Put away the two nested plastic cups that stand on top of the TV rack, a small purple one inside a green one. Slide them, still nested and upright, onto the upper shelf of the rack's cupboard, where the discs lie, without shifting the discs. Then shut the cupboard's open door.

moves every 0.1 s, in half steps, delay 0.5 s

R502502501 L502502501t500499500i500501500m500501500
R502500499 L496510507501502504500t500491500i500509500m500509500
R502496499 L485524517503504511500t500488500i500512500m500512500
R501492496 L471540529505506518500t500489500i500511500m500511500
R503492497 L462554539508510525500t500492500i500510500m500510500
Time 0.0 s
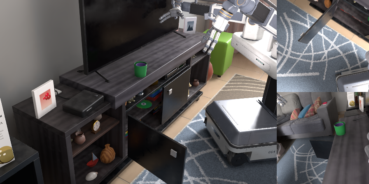C529 R552633742471514405408522531126t500425646i512574647m488574647e592625787 L575619587456590501508503600126t500575645i512426647m488426647e621577596

R504490495 L456562548510512530500t500493500i500504500m500504500
R504488495 L451566551512512532500i500504500m500504500
R504488495500502500500 L446568553512512532500t500502500i500503500m500503500
R504486495 L445570555511514534500t500492502i500511501m500511501
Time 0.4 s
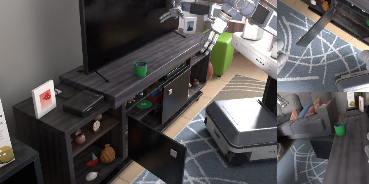C529 R553633742471514405408522531126t500425646i512574647m488574647e592624787 L572622589451587503510502599113t500565646i512436647m488436647e621580597

R504484493 L443570555511514534500t500501500i500501500m500501500
R504484493 L443568557509514534500t500489500i500507500m500507500
R504484493 L441568556510514532500t500502498i500496499m500496499
R504482493 L441568556512514532500
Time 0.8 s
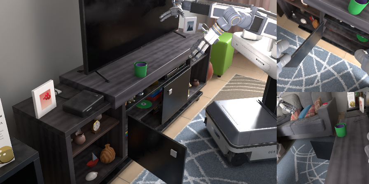C529 R553630741471514405408523532126t500425646i512574647m488574647e592622786 L562635599435575514518497598098t500558646i512442647m488442647e623595601

R504484493500502500500 L438568558512514532500t500505499
R504486495 L436568557512514532500
R504488495 L436568557512514532500
R504488495 L436566559510516532500
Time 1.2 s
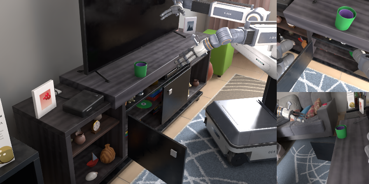C529 R554627740470514406408523532126t500425646i512574647m488574647e593620784 L549648611422556526529496596087t500553647i512449647m488449647e620615605

R504490495 L439562556510514530500
R503492497 L442556550509512527500
R503494497 L453546541508510523500
R503494497 L462536533505510518500
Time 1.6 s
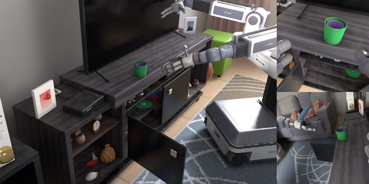C529 R554623739469514406408523533126t500425646i512574647m488574647e594617783 L536662623414535538539496592096t500557645i512445646m488445646e613635608

L478524521503506511500
L491512510
hold
hold
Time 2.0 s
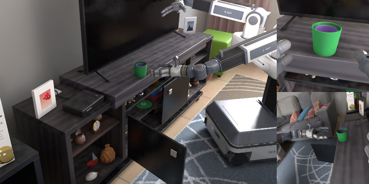C529 R554621738469514406408523533126t500425646i512574647m488574647e595615782 L523673635414514548549499587096t500557645i512445646m488445646e600657611

hold
hold
hold
hold
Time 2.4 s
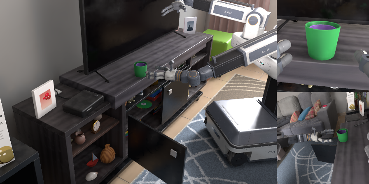C529 R555620738469514406408523533126t500425646i512574647m488574647e595614782 L519677639414507551551500586096t500557645i512445646m488445646e594666613

hold
L486504506
L470508517
R502502501 L458512526
L453514528
L451510528
L456506525t500493500i500505500m500505500
R502500499 L465502521
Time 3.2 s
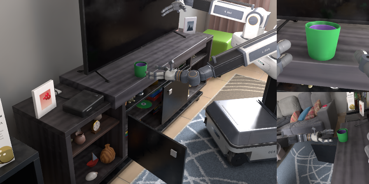C529 R555620738469514406408523533126t500425646i512574647m488574647e595614782 L518677639414507551551500586096t500557645i512445646m488445646e593666613

L472502517i500505500m500505500
L485502510t500498500i500501500m500501500
Lt500495500i500503500m500503500
Lt500503500i500501500m500501500
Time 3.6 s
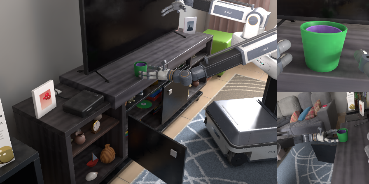C529 R555620738469514406408523533126t500425646i512574647m488574647e595614782 L508680645415507551552500586096t500557645i512445646m488445646e583668618

Lt500499500i500505500m500505500
hold
Lt500490500i500512500m500512500
Lt500489500i500505500m500505500
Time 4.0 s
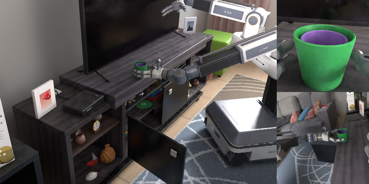C529 R555620738469514406408523533126t500425646i512574647m488574647e595614782 L502680648415507551552500586085t500551645i512449646m488449646e577669621

Li500505500m500505500
Lt500505500i500501500m500501500
Lt500502500i500506500m500504500
Lt500497500i500509500m500507500
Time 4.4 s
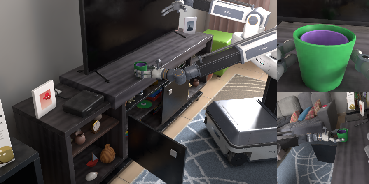C529 R555620738469514406408523533126t500425646i512574647m488574647e595614782 L502680648414507551551500586079t500549645i512453646m488453646e577669621

Lt500490499i500510499m500510499
Lt500489499i500509499m500509499
Lt500489499i500509499
Lm500508499
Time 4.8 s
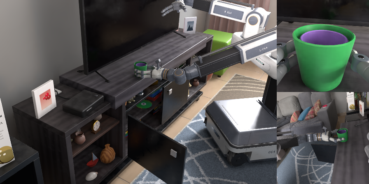C529 R555620738469514406408523533126t500425646i512574647m488574647e595614782 L502680648414507551551500586069t500545646i512458646m488459646e577669621

hold
L509490498i500509499
L521474493
L544466485
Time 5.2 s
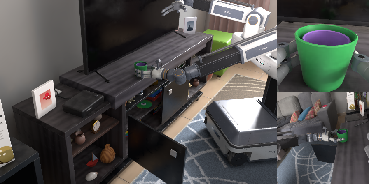C529 R555620738469514406408523533126t500425646i512574647m488574647e595614782 L502680648414507551551500586065t500544645i512461646m488462646e577669621

L569470476502496501500
L592482469502494501500
L603494466500492500500
L594516474500488500500
L572544489500486500500
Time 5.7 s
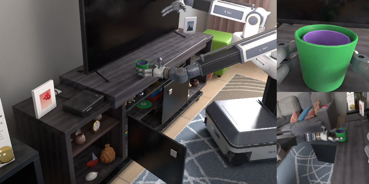C529 R555620737469514406408523533126t500425646i512574647m488574647e595614782 L505677647414507551551500586065t500544645i512461646m488462646e579667620

L538558504500486500500
L504554514499490502500
L488536513500494500500
L492518508
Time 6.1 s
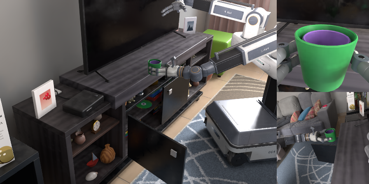C529 R555620737469514406408523533126t500425646i512574647m488574647e595614782 L524674641412507547547500588065t500544645i512461646m488462646e597662618

L499504502
hold
hold
R502504501 L500502500
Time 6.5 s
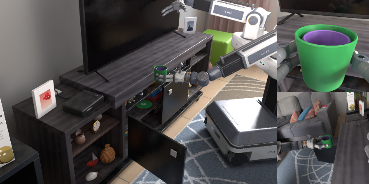C529 R555620738469514406408523533126t500425646i512574647m488574647e595614782 L529684642408507539539500592065t500544645i512461646m488462646e608670622

R502512501e502504499 L500510500e500504500
R502522501e502516499 L502522501e502516501
R502532499500502500500e502526499 L502532499e502526501
R502540499e502534499 L502540499e502534501
R502548501e500542500 L500550500e500544500
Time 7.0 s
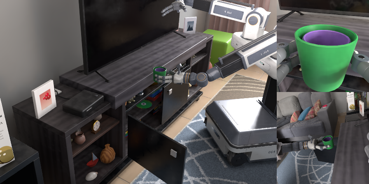C529 R555620737469514406408523533126t500425646i512574647m488574647e595614782 L529685642408507538539500592065t500544645i512461646m488462646e607672623

R500556500e498548501 L500556500e499550502
R500552500e498546499 L502552501e500546500
R502546499e498540499 L502546501e502540501
R502540499e500534500 L500540500e500534500
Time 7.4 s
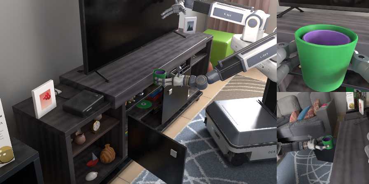C529 R555626737469514406409523534126t500425646i512574647m488574647e596618782 L529691642408507538539500592065t500544645i512461646m488462646e607676623

R502538501e500532500 L500538500e500532500
R500538500e498532501 L502538499e502532501
R502538501e498532499 L502538499e502532501
R502540499e500534500 L500540500e500536500
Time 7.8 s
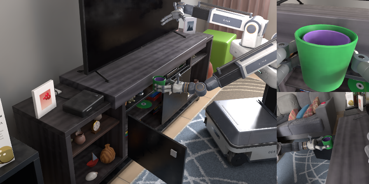C529 R555637738469514406409523534126t500425646i512574647m488574647e596629782 L529702642408507539539500592065t500544645i512461646m488462646e607686623

R502544501e500538500 L500544500e500538500
R500542500e498536499 L502542501e502536501
R500542500e498536499 L502542501e502536501
R502544499e500538500 L500542500e500538500
